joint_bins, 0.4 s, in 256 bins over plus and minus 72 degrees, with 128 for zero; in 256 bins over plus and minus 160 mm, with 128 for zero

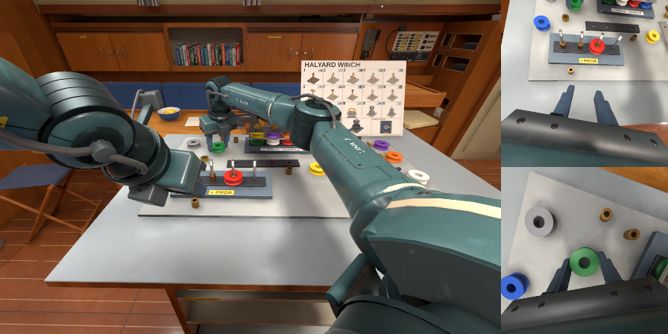R joints 94 36 -91 44 -94 79 16, 665 -385 31, 26 -4 -96, -14 -99 0, 48. L joints 149 -5 -123 105 -52 24 36, 385 -155 137, 35 -47 -81, -81 -59 0, 38. Torso joints 252. Base. Head -40 33. Camera 98 -57 369, 64 -54 -55, -64 -77 0

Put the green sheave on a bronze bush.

137 139 130 166 129 139 145 90 128 128 128 128 128 128 128 87 128 128 128 128 128 128
